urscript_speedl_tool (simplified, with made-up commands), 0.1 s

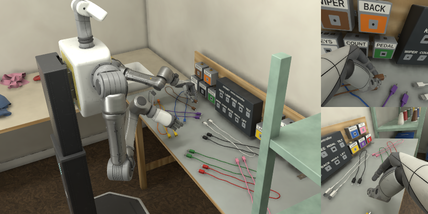R 47 993 1479, 53 70 47, 66 0 -75, 12, tips 15 31 134, 17 70 136, 7 47 80, -11 44 71. L 155 1047 1806, 38 77 -51, -76 -5 -65, 1, tips 16 -37 134, 17 -61 135, 7 -47 72, -11 -44 63. Base. Camera 1916, -2 52 86, 100 4 0

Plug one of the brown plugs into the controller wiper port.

right: speedl(in_tool([0.000, 0.000, 0.000, 0.00, 0.00, 0.00]), a=5)
right: rq_move(225)
right: set_thumb([0.000, 0.000, 0.000])
right: set_index([0.000, 0.000, 0.000])
right: set_middle([0.000, 0.000, 0.000])
right: set_ring([0.000, 0.000, 0.000])
left: speedl(in_tool([0.081, 0.090, -0.007, 0.29, 0.04, -0.64]), a=5)
left: rq_move(255)
left: set_thumb([0.005, -0.039, -0.024])
left: set_index([0.005, 0.035, -0.022])
left: set_middle([0.000, 0.000, -0.010])
left: set_ring([0.000, 0.000, 0.000])
set_base([0.000, 0.000, 0.00])
